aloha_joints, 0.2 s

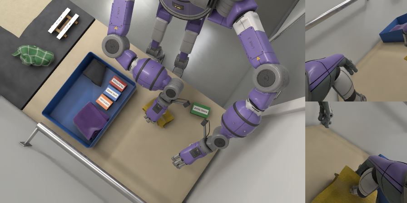R joints 83 -1 -87 81 23 -96 100, 505 100 82, 5 -1 -100, 94 -34 5, 16, tips 15 31 125, 21 62 126, 4 63 125, -13 62 121. L joints 125 46 -147 77 31 12 75, 620 270 127, 22 -14 -97, -81 52 -26, 66, tips 15 -6 124, 21 -87 125, 4 -87 125, -13 -87 122. Torso joints 479. Base. Camera 615 128 1302, -14 -6 -99, -40 92 0
[2.178, 0.795, -2.559, 1.351, 0.544, 0.216, 1.302, 0.69, 0.015, -0.006, 0.124, 0.021, -0.087, 0.125, 0.004, -0.087, 0.125, -0.013, -0.087, 0.122, 1.446, -0.021, -1.520, 1.414, 0.410, -1.684, 1.739, 0.17, 0.015, 0.031, 0.125, 0.021, 0.062, 0.126, 0.004, 0.063, 0.125, -0.013, 0.062, 0.121, 0.479, 0.000, 0.000, 0.000]

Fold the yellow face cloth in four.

[2.178, 0.795, -2.559, 1.351, 0.544, 0.216, 1.302, 0.69, 0.015, -0.006, 0.124, 0.021, -0.088, 0.125, 0.004, -0.087, 0.125, -0.013, -0.088, 0.122, 1.446, -0.021, -1.520, 1.413, 0.410, -1.684, 1.739, 0.19, 0.015, 0.029, 0.125, 0.021, 0.063, 0.126, 0.004, 0.063, 0.125, -0.013, 0.064, 0.121, 0.479, 0.000, 0.000, 0.000]
